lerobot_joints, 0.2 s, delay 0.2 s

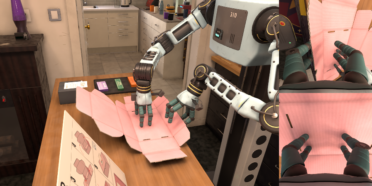R joints 51 12 -75 78 52 -87 -27, 441 -19 16, 0 0 -100, 2 100 0, 81, tips 19 -49 131, 19 48 131, -19 51 131, -19 -48 131. L joints 18 38 -69 132 3 -93 -106, 333 85 55, 48 0 -88, 88 0 48, 47, tips 19 30 131, 19 -34 131, -19 -34 131, -19 30 131. Torso joints 814. Base. Camera 660 804 570, -21 -87 -45, -97 23 1
{"right_j1.pos": 51.2, "right_j2.pos": 12.5, "right_j3.pos": -75.1, "right_j4.pos": 78.2, "right_j5.pos": 52.3, "right_j6.pos": -87.1, "right_j7.pos": -26.9, "right_grip.pos": 73, "right_thumb_x.pos": 18.7, "right_thumb_y.pos": -49.2, "right_thumb_z.pos": 130.7, "right_index_x.pos": 18.6, "right_index_y.pos": 48.3, "right_index_z.pos": 131.2, "right_middle_x.pos": -18.6, "right_middle_y.pos": 51.0, "right_middle_z.pos": 130.9, "right_ring_x.pos": -18.6, "right_ring_y.pos": -48.0, "right_ring_z.pos": 130.8, "left_j1.pos": 18.2, "left_j2.pos": 38.0, "left_j3.pos": -68.7, "left_j4.pos": 131.8, "left_j5.pos": 3.5, "left_j6.pos": -92.6, "left_j7.pos": -106.2, "left_grip.pos": 42, "left_thumb_x.pos": 18.5, "left_thumb_y.pos": 29.7, "left_thumb_z.pos": 131.1, "left_index_x.pos": 18.6, "left_index_y.pos": -33.8, "left_index_z.pos": 131.4, "left_middle_x.pos": -18.6, "left_middle_y.pos": -33.9, "left_middle_z.pos": 131.3, "left_ring_x.pos": -18.6, "left_ring_y.pos": 29.9, "left_ring_z.pos": 130.7, "t1.pos": 813.8, "forward.pos": 0.0, "left.pos": 0.0, "turn_left.pos": 0.0}

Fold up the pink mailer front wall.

{"right_j1.pos": 50.6, "right_j2.pos": 12.3, "right_j3.pos": -75.5, "right_j4.pos": 77.0, "right_j5.pos": 52.0, "right_j6.pos": -85.9, "right_j7.pos": -27.5, "right_grip.pos": 70, "right_thumb_x.pos": 19.5, "right_thumb_y.pos": -47.8, "right_thumb_z.pos": 131.3, "right_index_x.pos": 18.6, "right_index_y.pos": 47.1, "right_index_z.pos": 131.2, "right_middle_x.pos": -18.6, "right_middle_y.pos": 48.7, "right_middle_z.pos": 131.1, "right_ring_x.pos": -18.6, "right_ring_y.pos": -48.7, "right_ring_z.pos": 131.1, "left_j1.pos": 25.2, "left_j2.pos": 33.7, "left_j3.pos": -60.4, "left_j4.pos": 123.2, "left_j5.pos": 17.9, "left_j6.pos": -93.4, "left_j7.pos": -114.1, "left_grip.pos": 27, "left_thumb_x.pos": 18.5, "left_thumb_y.pos": 29.7, "left_thumb_z.pos": 130.8, "left_index_x.pos": 18.6, "left_index_y.pos": -26.7, "left_index_z.pos": 130.6, "left_middle_x.pos": -18.6, "left_middle_y.pos": -25.9, "left_middle_z.pos": 130.5, "left_ring_x.pos": -18.6, "left_ring_y.pos": 30.0, "left_ring_z.pos": 130.7, "t1.pos": 813.0, "forward.pos": 0.0, "left.pos": 0.0, "turn_left.pos": 0.0}
